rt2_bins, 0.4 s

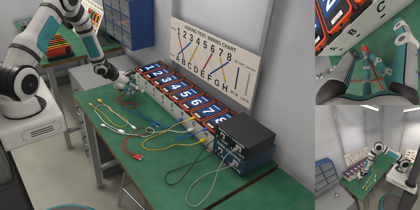R 615 278 50, 67 0 -74, -74 0 -67, 1, tips 0 -6 144, 89 -29 145, 8 5 146, -8 6 145, -89 -29 145. Base. Camera 38 -933 861, 42 71 -57, 85 -52 -1

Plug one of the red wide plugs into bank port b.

0 132 127 128 129 119 130 255 128 128 128 128 128 128 128 128 128 128 128 128 128 128 128 128 128 128
